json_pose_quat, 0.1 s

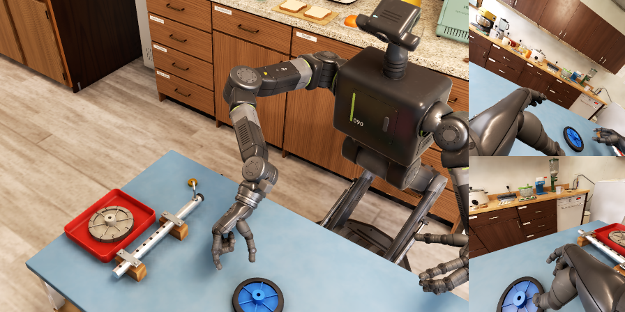R 695 37 953, 31 58 -75, 88 -48 0, 44, tips 15 6 124, 15 87 126, 7 43 74, -10 41 66, -21 39 59. L 467 370 1074, 55 -76 -35, -83 -55 -10, 96, tips 15 12 123, 21 -106 124, 4 -106 125, -13 -107 122, -28 -104 102. Base. Camera 1184 543 1899, -52 -54 -66, -72 70 0
{"right": {"position": [0.695, 0.037, 0.953], "rotation": [0.182, -0.804, -0.478, -0.304], "gripper": 0.044, "thumb": [0.015, 0.006, 0.124], "index": [0.015, 0.087, 0.126], "middle": [0.007, 0.043, 0.074], "ring": [-0.010, 0.041, 0.066], "little": [-0.021, 0.039, 0.059]}, "left": {"position": [0.467, 0.370, 1.074], "rotation": [0.233, 0.712, -0.412, 0.519], "gripper": 0.096, "thumb": [0.015, 0.012, 0.123], "index": [0.021, -0.106, 0.124], "middle": [0.004, -0.106, 0.125], "ring": [-0.013, -0.107, 0.122], "little": [-0.028, -0.104, 0.102]}, "base": [0.000, 0.000, 0.000]}

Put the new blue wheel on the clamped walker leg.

{"right": {"position": [0.683, 0.078, 0.941], "rotation": [0.191, -0.790, -0.501, -0.297], "middle": [0.007, 0.044, 0.073], "ring": [-0.010, 0.041, 0.065]}}
